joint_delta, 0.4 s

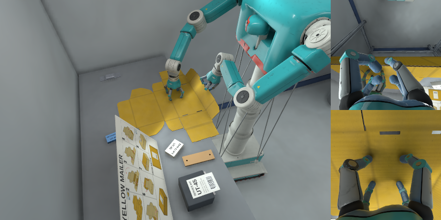R joints 65 13 -88 50 79 -63 -89, 492 -81 15, 0 1 -100, -79 62 1, 79, tips 0 -46 123, 47 0 123, 0 46 123, -46 0 123. L joints 42 8 -78 101 22 -93 51, 303 -32 65, 32 -7 -94, -69 66 -29, 12, tips 0 5 126, 20 0 91, 0 -20 91, -20 0 91. Torso joints 672. Base. Camera 649 799 891, -7 -66 -75, -98 17 -6

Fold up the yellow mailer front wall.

R486490498478498518487501t500501500i498500502m500501501r497500501 L543567592431673603324488t500488493i500500500m500500500r500500500 B500500500
